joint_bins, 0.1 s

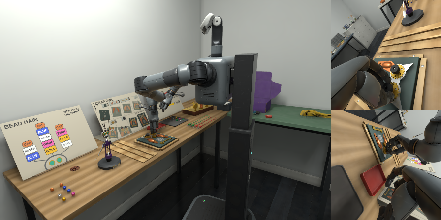R joints 65 85 -89 121 103 -22 -70, 519 -204 919, 44 1 -90, -8 100 -3, 29, tips 17 15 108, 27 77 109, 6 44 74, -13 40 67. L joints 75 29 -93 92 95 -100 -153, 454 72 857, 0 0 -100, 61 -79 1, 19, tips 17 -28 123, 25 -64 124, 6 -63 124, -14 -43 57. Torso joints 712. Base. Camera -272 1169 1378, 47 -84 -28, -88 -48 -4

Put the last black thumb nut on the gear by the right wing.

128 128 128 128 128 128 128 76 128 128 128 128 128 128 128 128 128 128 128 128 128 128 128 128 128 128 128 58 128 128 128 128 127 128 128 127 128 128 128 128 128 128 128 128
